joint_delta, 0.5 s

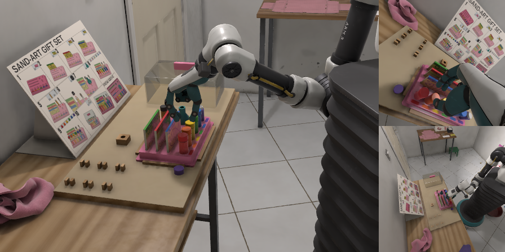R joints 5 4 118 -17 -91 30, 424 -304 978, 0 0 -100, 82 -57 0, 23, tips 15 28 124, 24 66 126, 7 66 125, -10 40 66, -21 39 60. Torso joints 452. Base. Camera 664 750 1541, -20 -85 -48, -97 26 -5

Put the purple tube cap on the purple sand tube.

R520453465584567299514t500493500i500507500m500507500r500500500l500500500 B500500500
